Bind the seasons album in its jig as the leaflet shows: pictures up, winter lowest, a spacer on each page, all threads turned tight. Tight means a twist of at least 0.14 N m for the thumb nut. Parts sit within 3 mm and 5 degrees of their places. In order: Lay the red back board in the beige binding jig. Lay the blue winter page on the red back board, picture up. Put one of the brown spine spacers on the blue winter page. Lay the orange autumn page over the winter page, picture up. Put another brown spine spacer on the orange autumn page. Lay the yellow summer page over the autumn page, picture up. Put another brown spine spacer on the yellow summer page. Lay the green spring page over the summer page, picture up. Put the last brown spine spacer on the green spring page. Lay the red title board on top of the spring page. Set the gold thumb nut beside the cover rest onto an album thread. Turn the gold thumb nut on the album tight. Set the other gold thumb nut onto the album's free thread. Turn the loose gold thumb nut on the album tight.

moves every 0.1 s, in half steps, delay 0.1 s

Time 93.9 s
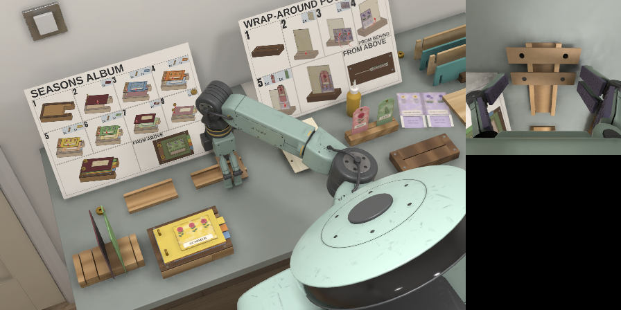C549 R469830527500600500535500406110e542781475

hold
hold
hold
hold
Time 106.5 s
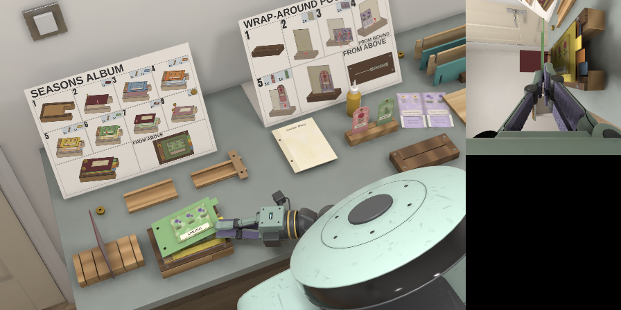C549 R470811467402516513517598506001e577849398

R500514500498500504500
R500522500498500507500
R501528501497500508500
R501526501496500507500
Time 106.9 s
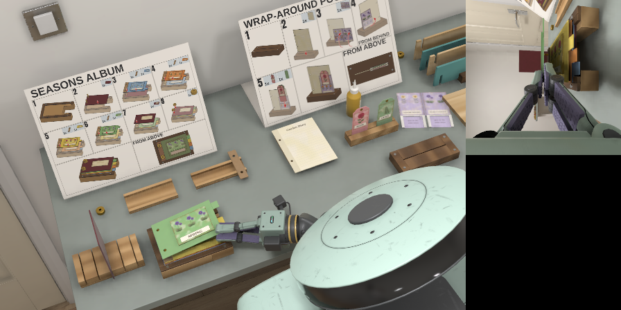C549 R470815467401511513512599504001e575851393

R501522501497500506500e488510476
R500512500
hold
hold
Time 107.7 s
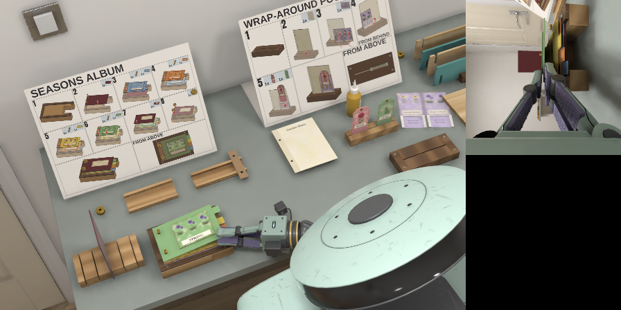C549 R470818467401509513509600502012e574852390

R513498505
R525498509
R538496514
R539496515e504498496
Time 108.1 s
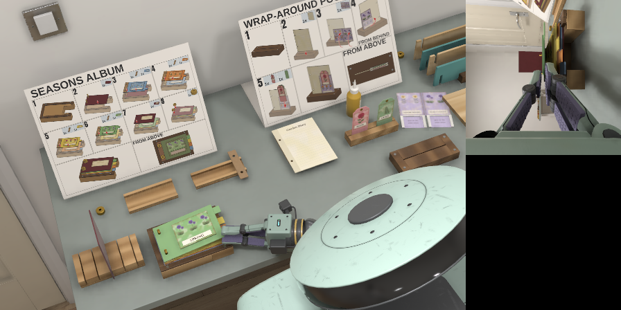C549 R475818469401509513509600503006e575851390

R531496512
R518494510499502499500
R507488510495504494500
R501478513490510487500
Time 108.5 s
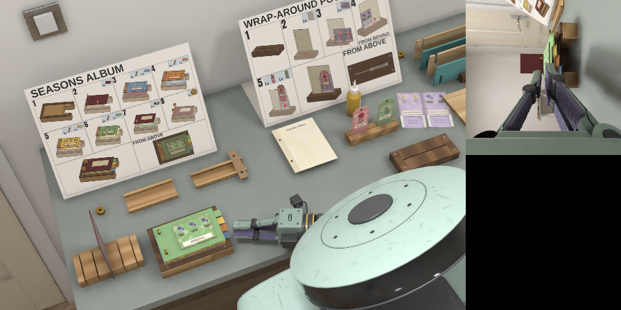C549 R480816471402511514511599501006e577850391

R499468517484516480500
R499460520481518477500
R498456521480520475500
R498458524480520475500
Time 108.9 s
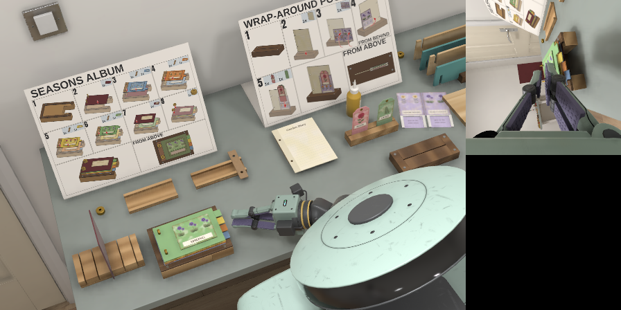C549 R480809475407529522527595486006e588838405

R499462528480520475500
R500474535478520477540
R499486542478522477540
R499496548480522475540
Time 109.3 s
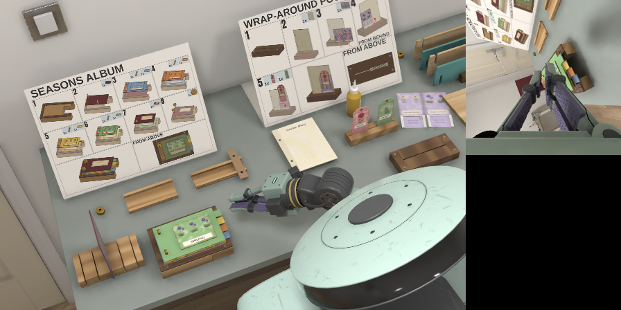C549 R479803482418550529540585467009e596819424

R498500551480520475540
R497502552480518475540
R497502552480520475540
R497502552480520475540
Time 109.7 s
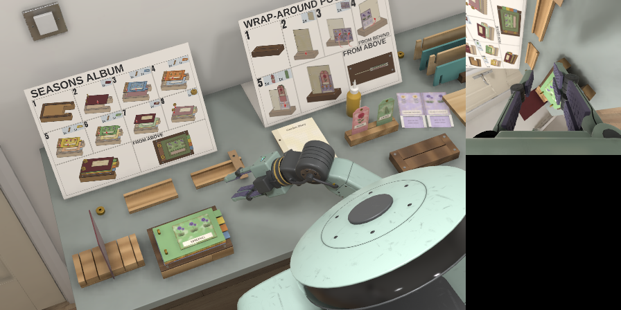C549 R479803493433568530549570448042e594801441

R498502551480520475540
R498502551481520474540
R498502551481520474540
R497502549481520474540
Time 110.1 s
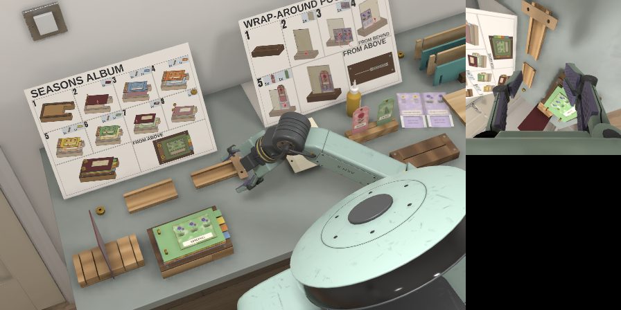C549 R478804504451583527551552432078e586785454

R498502551478520474532
R498504551478520474500
R498512551481520474500e434456543
R497530549481520474500e431474540
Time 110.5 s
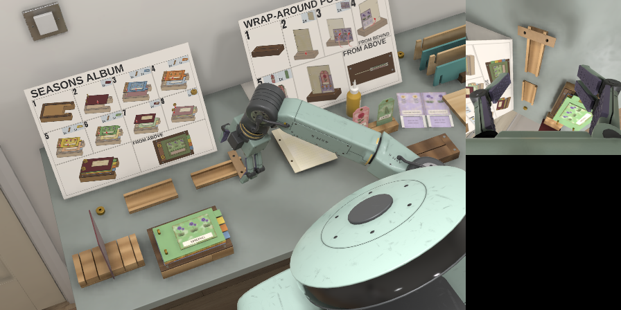C549 R478805515471594518548531418110e573773464

R498548551481520474500
R498560551481520474500
R498564551481520474500
R497556544484516477500
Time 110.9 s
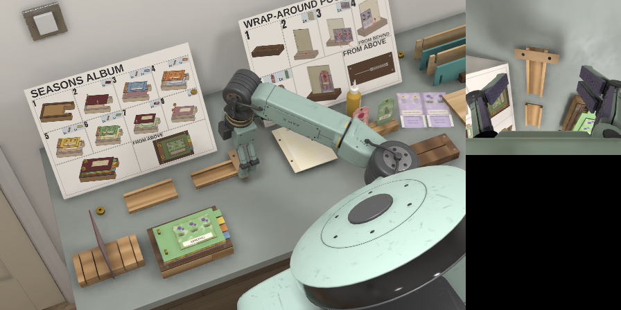C549 R478816525491599506540509409110e557771472

R499542531488512484500
R501526518493508490500
hold
hold
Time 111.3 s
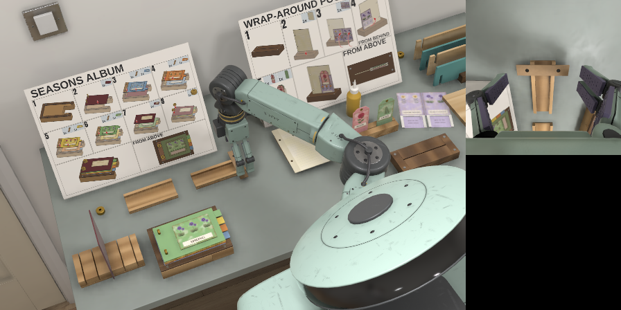C549 R478822530500600499534499406110e548771474

hold
R500510500
R499522501
R499534501
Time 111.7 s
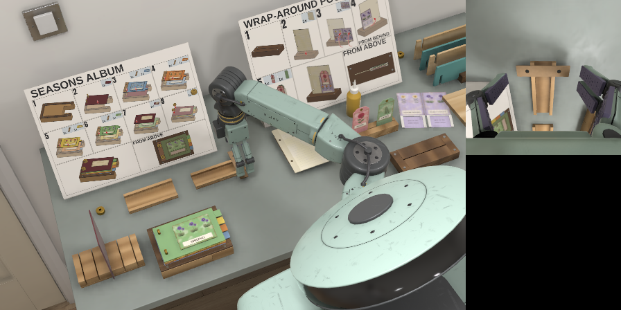C549 R478824530500600500534500406110e548772474

R500536500
R500528500
R500516500
hold
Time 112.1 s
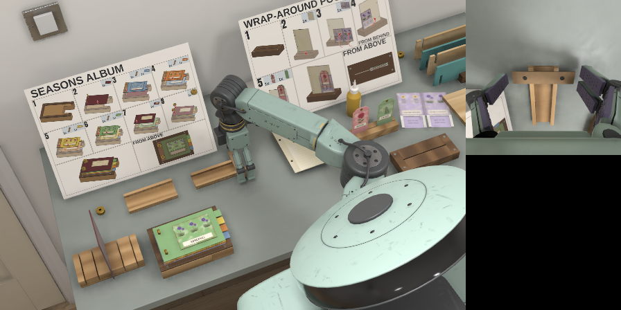C549 R478830530500600500534500406110e548775474

hold
R500500500500500500480
hold
hold
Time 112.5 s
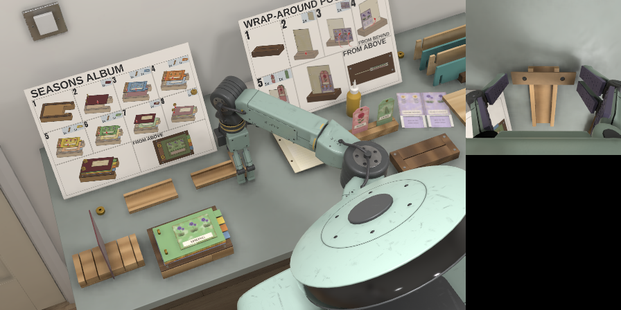C549 R478830530500600500534500406106e548775474

hold
hold
hold
hold
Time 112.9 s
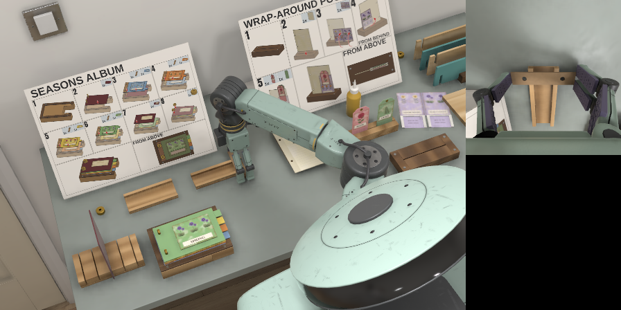C549 R477830530500600500534500406100e548775474

hold
R499486499
R496470493
R484450477
R473438460
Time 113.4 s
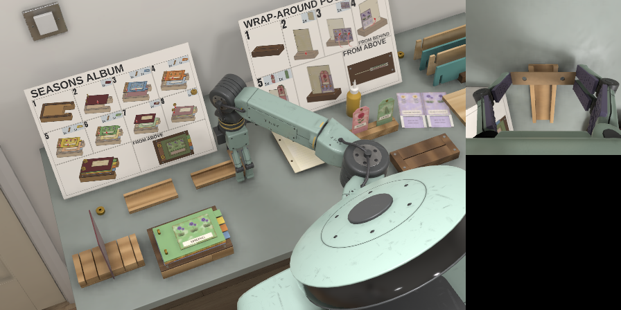C549 R477826529500600500534500406100e548772474

R462432445
R458436438
R454442431
R453450429e486454497
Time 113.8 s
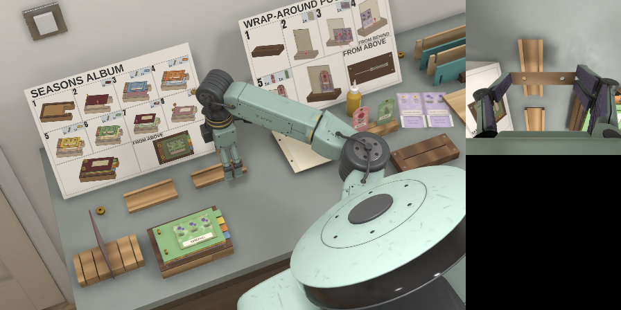C549 R469812517500600501534501406100e547765474

R448468425e483456497
R447482421
R444494418
R444498418
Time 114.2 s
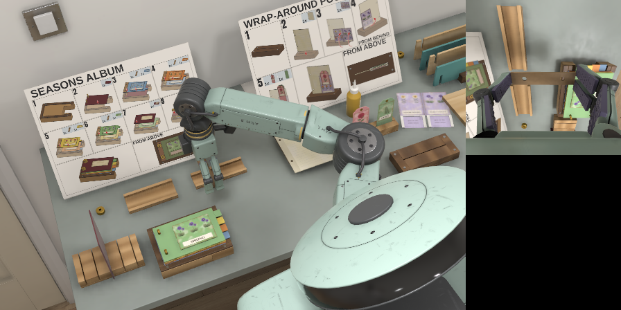C549 R458806501500600501534500406100e542758474

R440500413
R442500415
R443502416
R446502419
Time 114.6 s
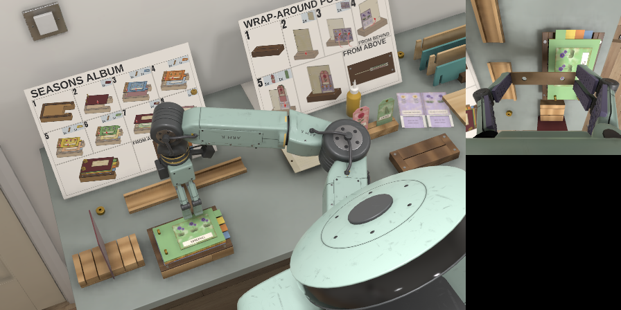C549 R445806483500600500534500406100e533756475

R451506428e453502503
R457508436e456508503
R469510455e469506502
R481506471
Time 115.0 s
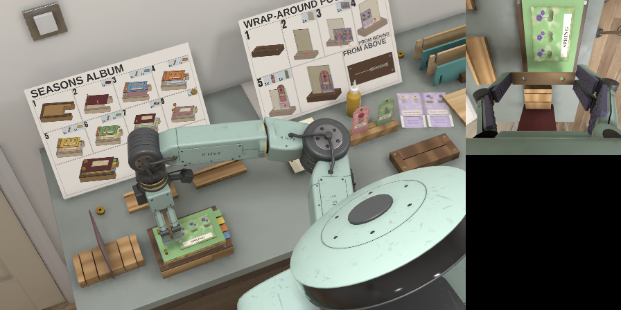C549 R436807469500600500534500406100e525757475

R492504486
hold
hold
hold
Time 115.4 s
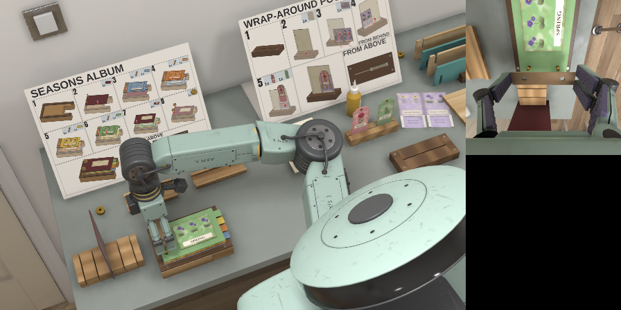C549 R434808466500600500534500406100e524757475

R499508501
R499520501
R500532500
R500536500
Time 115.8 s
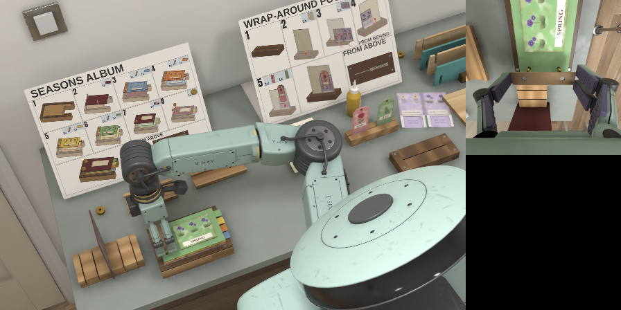C549 R434812466500600500534500406100e524758475

R500532500
R500524500499500501500
R500520500
R500520500
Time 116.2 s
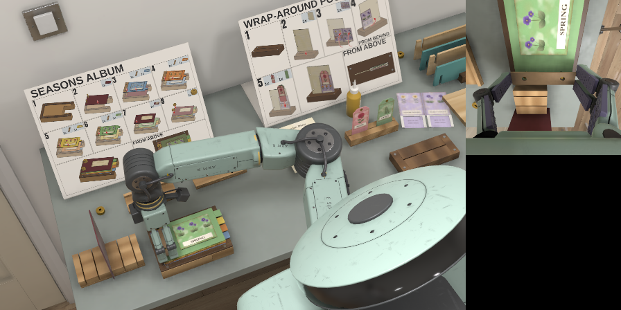C549 R434818466499600499534499406100e524761476

R500516500
R501512501
R501506501
R500502500
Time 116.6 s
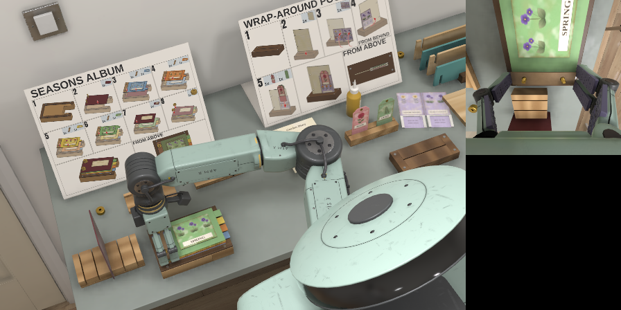C549 R434820466499600499534499406100e524763476

hold
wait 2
R500500500500500500510
R500500500500500500506
hold
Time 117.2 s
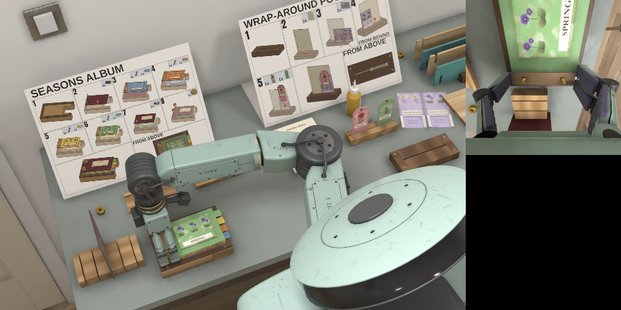C549 R434821466499600499534499406105e524763476

hold
R500490500
R500472500
R500450500501498499500
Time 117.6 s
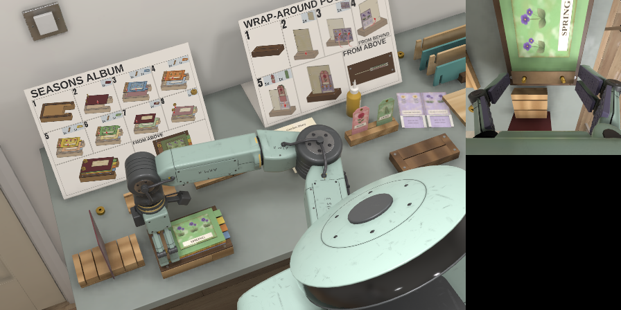C549 R434818466499600499534499406106e524761476

R499432499504492499500
R494428497506482497460
R493436496509472495460
R492446494509466495460e476476492
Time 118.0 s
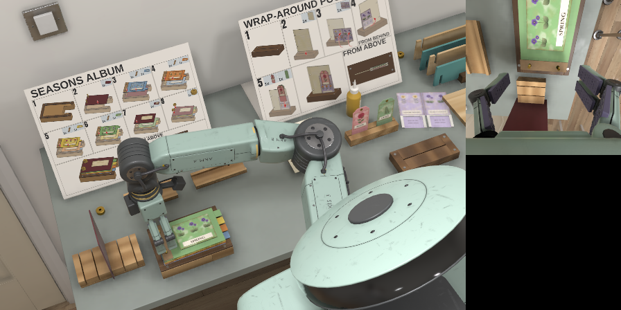C549 R433804466501600503546502411102e522753474

R492450494511466495460
R490452493511466495460
R489452494511464495460
R486458491511464495460
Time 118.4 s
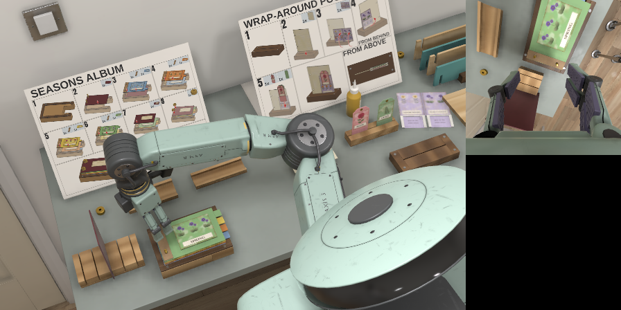C549 R431793464503599512567507426068e517748472

R481468488511464495460
R476480484511466495460
R474486481511464495466
R474490481510466496500
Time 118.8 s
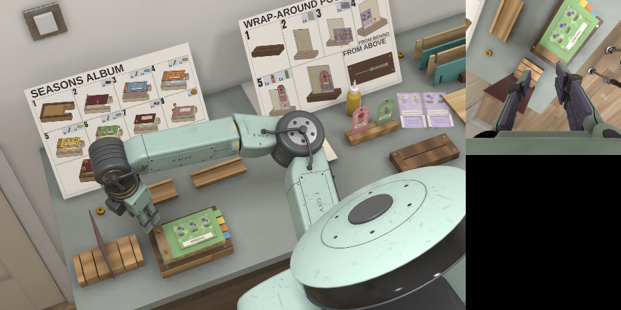C549 R426788461503598521584509447032e511743470

R472490482510466496500
R471490481511464495500
R471490481511464495500
R472490479510464496500
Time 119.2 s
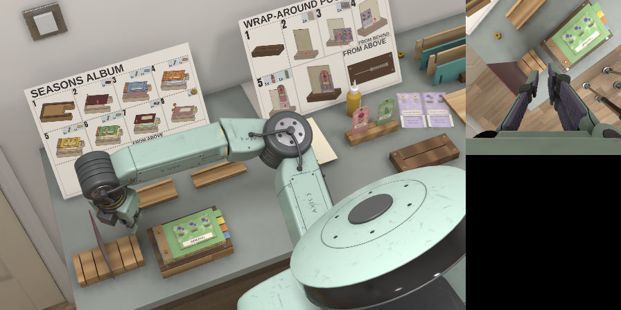C549 R421786457500596529595509471016e506741468

R471490481511466498500
R472494479513464496500
R472500479511464495500e475502494
R472504479511464495500
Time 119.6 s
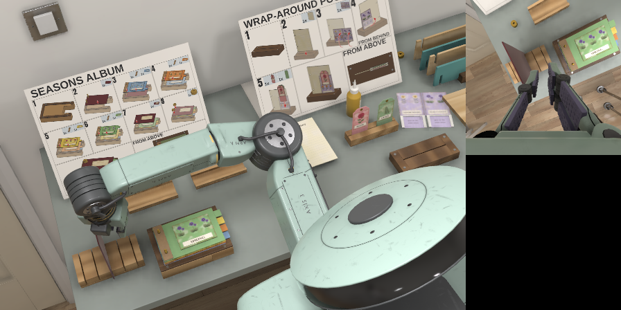C549 R415785453495593536600507497016e501740466

R471506481510464496500
R471508481510466496500
R471508481510466496500
R475508482510470496500
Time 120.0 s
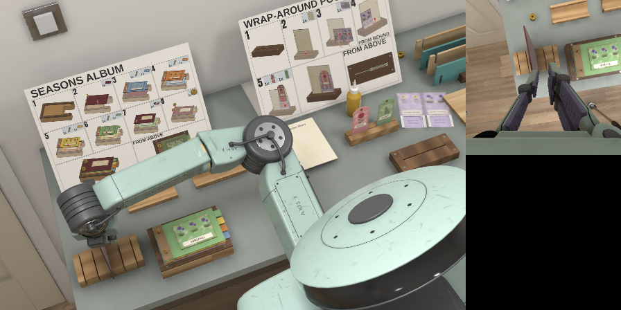C549 R408786449488591541597503523016e496740465

R482506487509476497500
R489502491504486499500
hold
hold
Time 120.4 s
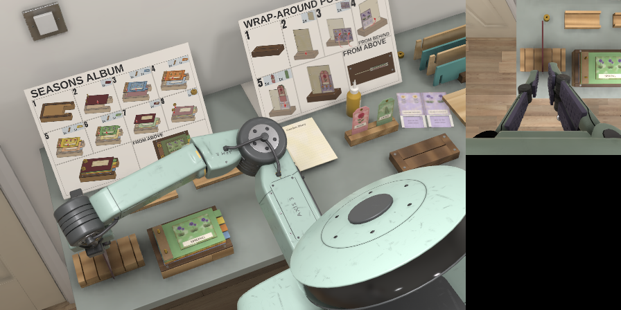C549 R406787447485589543594500534016e494740464

hold
R497510506
R495522510
R492534515
R492538518
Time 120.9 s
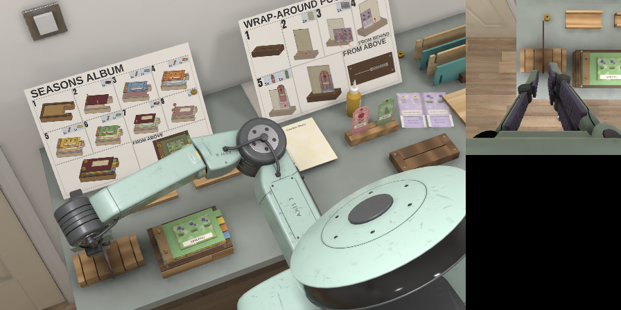C549 R405790448484589543594500534016e494742465

R495530515
R498518510
R500508503
R499504501
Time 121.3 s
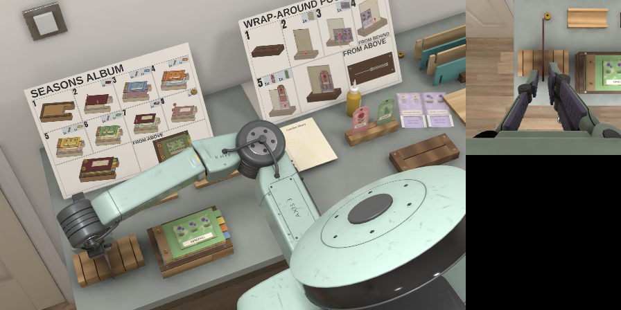C549 R404796451485589542594500534016e494744466

hold
R500500500500500500484
hold
hold
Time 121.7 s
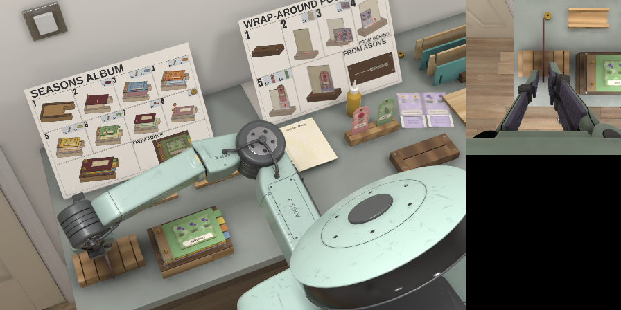C549 R404796451484589542594500534014e494744466

hold
hold
hold
hold
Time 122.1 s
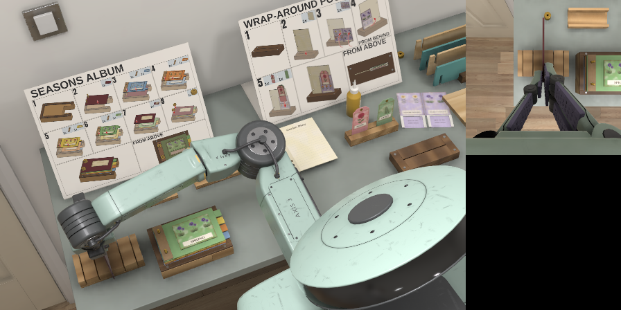C549 R404796451484589542594500534003e494744466

hold
R500486500
R501472501500500503500
R513458507497500508500
R526454516494500517500
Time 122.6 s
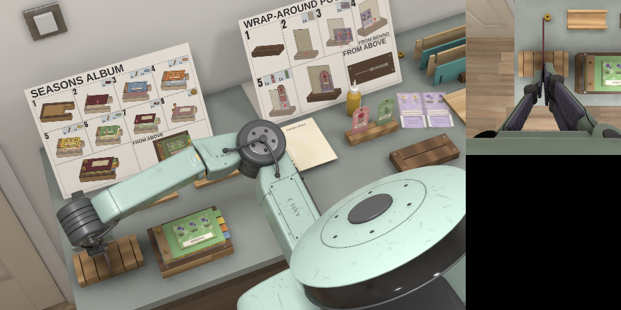C549 R404792451483589542594501534002e497743466

R539458527489500527500
R550466533488500534500
R560480531488500536500e626552535
R567492527486500538500
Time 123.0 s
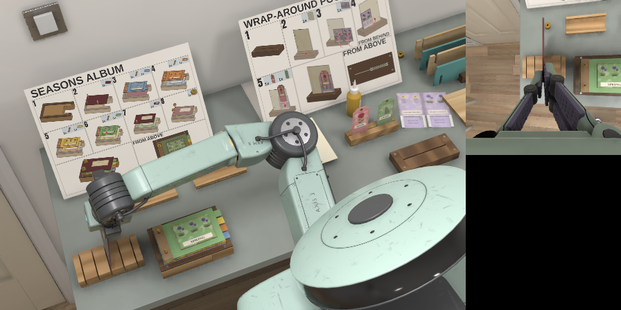C549 R413784457465587536591523533002e520748472

R577504524485500536500
R584510522485500536500
R586516521486500538500
R584516519486500538500
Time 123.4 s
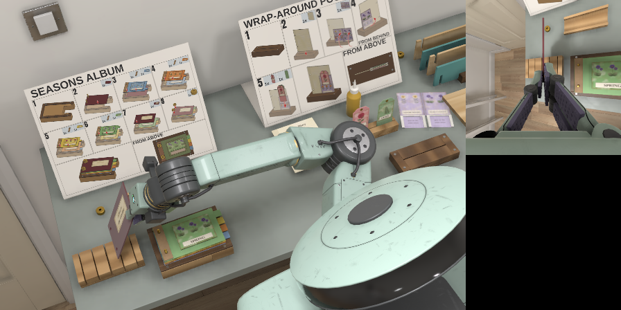C549 R430785462442577527581551529002e551768473

R583518518486500535500
R580520518486500535500
R573530513486500535500
R565538510485500536500
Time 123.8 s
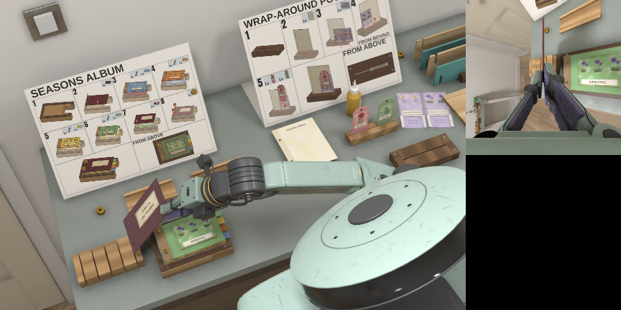C549 R447789465423561521564573523002e577797458

R558546506485500536500
R555550503486500538500
R554552502486500535500
R552552503486500535500
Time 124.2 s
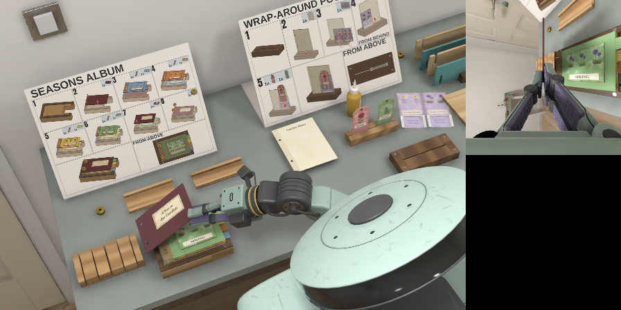C549 R460798466409539516541590515002e586829428

R548552504486500532500
R539546504488498528500
R527536502492498518500
R513524502495500510500
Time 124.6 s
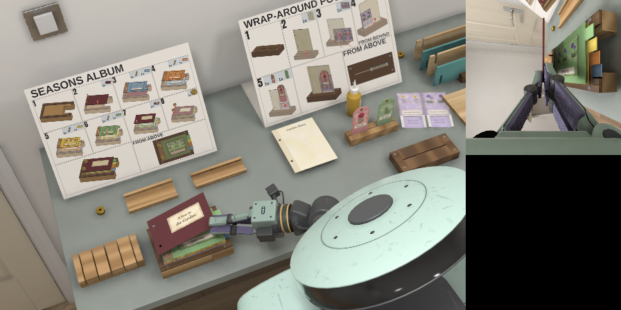C549 R469808467402518513519598507002e580847402

R506514500
hold
hold
hold
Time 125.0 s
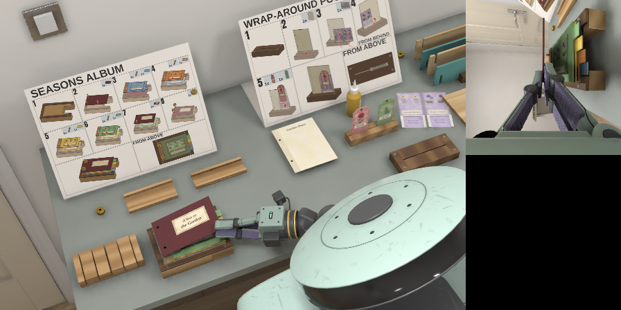C549 R470810467402516513516598506002e580847399

R500502500
R497506500501498501500
R497510500500498503500
R500512500
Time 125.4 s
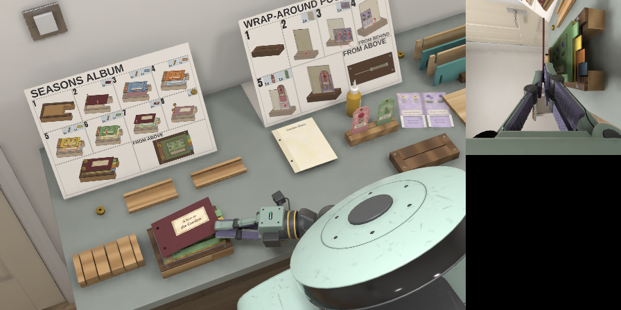C549 R470812467402515512516599506002e579848399

R503518500498500504500
R501522501497500508500
R501520501497500508500
R500516500497500506500
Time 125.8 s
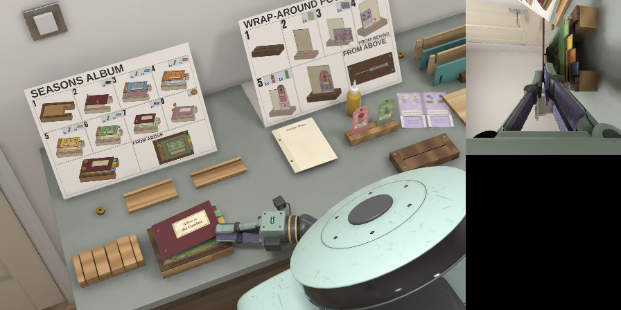C549 R470816467401510512511599504002e577850394

R500510500498500504500e489508486
hold
hold
hold
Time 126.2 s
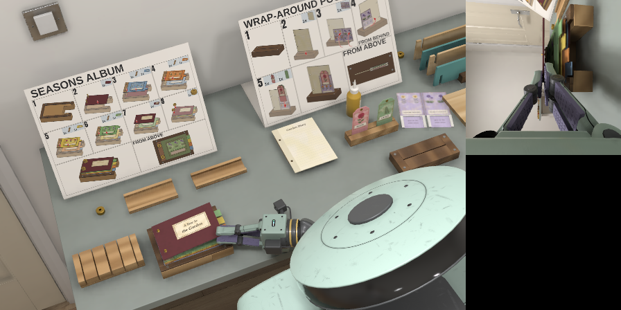C549 R470817467401508512509600504002e576851392

hold
R500500500500500500510
hold
R504500502
R513498505
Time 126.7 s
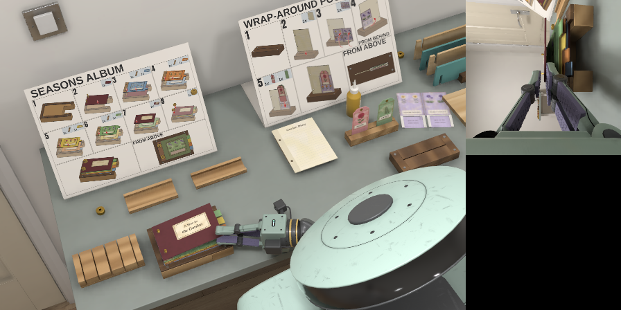C549 R470817467401508512509600504016e576851392

R525496509
R538496514500500500492
R539496512e506496495
R529496511e502498496
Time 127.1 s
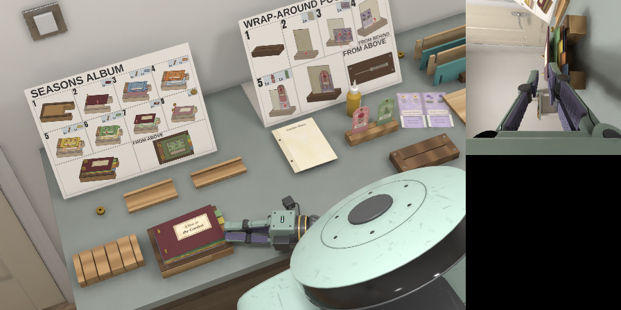C549 R477816470401509512509600503012e577850391

R518498508e501500499
hold
R501500501
hold
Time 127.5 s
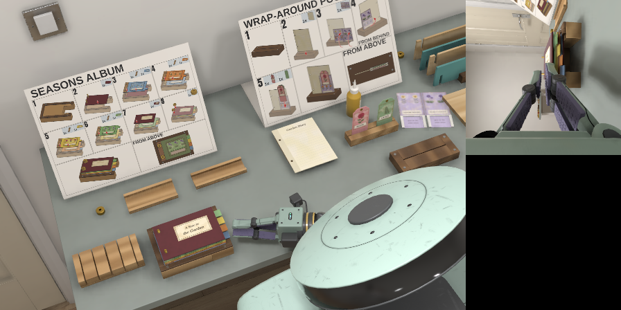C549 R479816471401508512509600504006e578850391

hold
R490492504499500493528
R476482509499500487500
R457468513508498479500
R444458517521496469500
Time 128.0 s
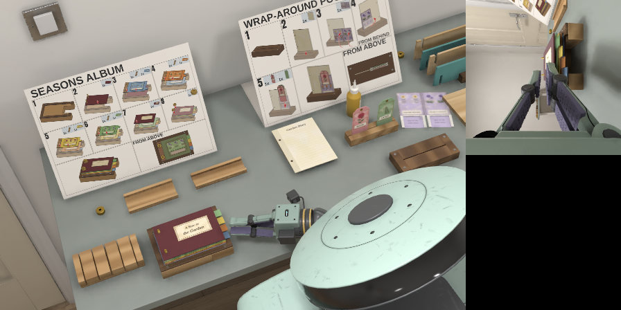C549 R476813472402515512515599503015e581846401

R437450518542490463500
R436448519561482462500
R437448521568474461500
R437450521566470462500
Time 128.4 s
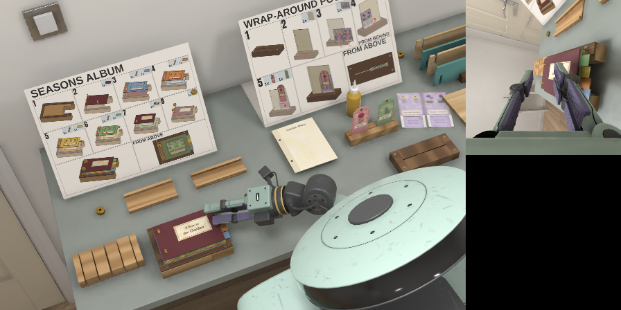C549 R463803476408537510538585537034e586824434

R437448521565466464500
R436448519563462462500
R439450519561460462500
R437454521558456462500
